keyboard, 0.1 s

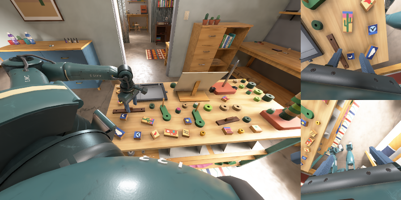R 375 246 33, 0 100 0, 77 0 -64, 110. L -107 424 386, 1 100 0, -49 0 -87, 54. Base. Head 39 44. Camera 564, 0 69 72, 100 0 0

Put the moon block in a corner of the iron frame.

L> a18 f15 w5 q5
